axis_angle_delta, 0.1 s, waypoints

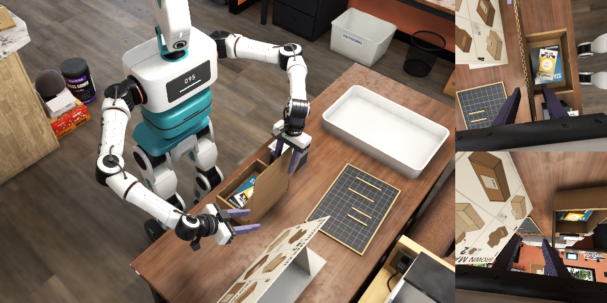R 632 -154 194, 21 83 -51, -97 25 1, 53. L 562 80 222, 1 -14 -99, -100 -10 1, 51. Base. Camera 1129 -709 1408, -48 44 -76, 68 74 0

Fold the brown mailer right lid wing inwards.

right position: 0.0 0.0 0.0
left position: 0.0 0.0 0.0; rotation: -0.57 -0.82 0.05 0.1; gripper: 1.1
base: 0.0 0.0 -0.1
